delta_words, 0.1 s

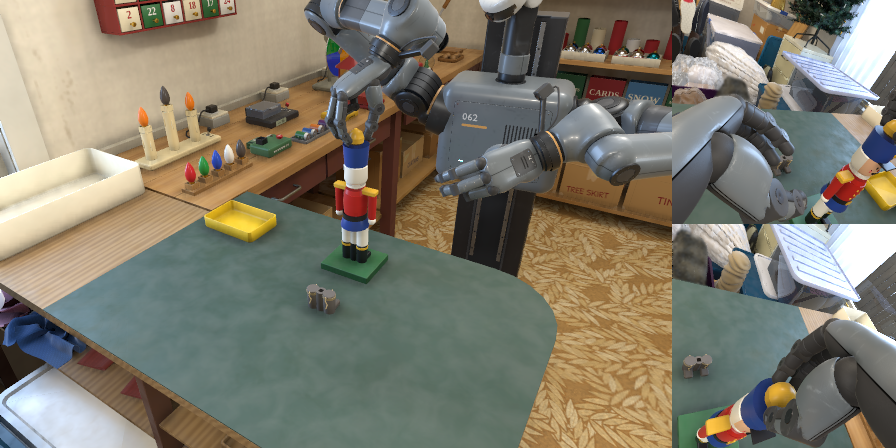R 34 312 843, 2 100 -1, -95 2 -30, 22, tips 17 28 123, 25 66 124, 6 66 124, -13 42 57. L 196 358 755, -66 53 54, 64 1 77, 36, tips 17 -20 123, 26 -73 125, 6 -73 124, -13 -41 66. Camera 604, -1 51 86, 100 1 0

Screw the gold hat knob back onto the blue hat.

R left 1 cw 28 close 15t501515496i499493498m500491497r500499500 L right 0 close 1t500501500i500501500m500500500r500500499
